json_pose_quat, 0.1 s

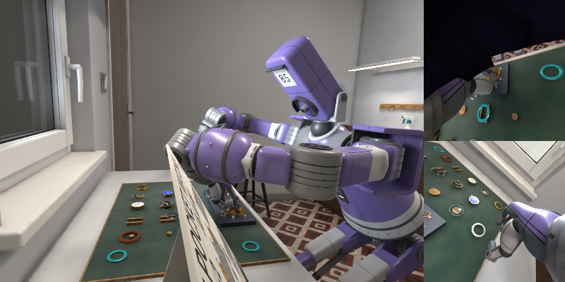R 541 -241 861, 0 0 -100, 98 18 0, 28, tips 16 17 107, 16 77 108, 6 44 74, -10 40 66. L 518 104 815, 0 0 -100, 88 47 -1, 0, tips 32 -78 95, 29 -110 121, 5 -40 64, -10 -38 58. Base. Camera 675 717 1114, -21 -96 -15, -98 21 3
{"right": {"position": [0.541, -0.241, 0.861], "rotation": [0.001, -0.640, -0.768, -0.001], "gripper": 0.028, "thumb": [0.016, 0.017, 0.107], "index": [0.016, 0.077, 0.108], "middle": [0.006, 0.044, 0.074], "ring": [-0.010, 0.040, 0.066]}, "left": {"position": [0.518, 0.104, 0.815], "rotation": [0.001, -0.516, -0.856, 0.002], "gripper": 0.000, "thumb": [0.032, -0.078, 0.095], "index": [0.029, -0.110, 0.121], "middle": [0.005, -0.040, 0.064], "ring": [-0.010, -0.038, 0.058]}, "base": [0.000, 0.000, 0.000]}

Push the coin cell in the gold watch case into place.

{"right": {"position": [0.541, -0.240, 0.861], "gripper": 0.029, "thumb": [0.017, 0.017, 0.107], "index": [0.016, 0.078, 0.108], "ring": [-0.010, 0.041, 0.066]}, "left": {"position": [0.516, 0.105, 0.814], "rotation": [0.000, -0.516, -0.856, 0.001], "thumb": [0.033, -0.078, 0.095], "index": [0.029, -0.109, 0.122]}}
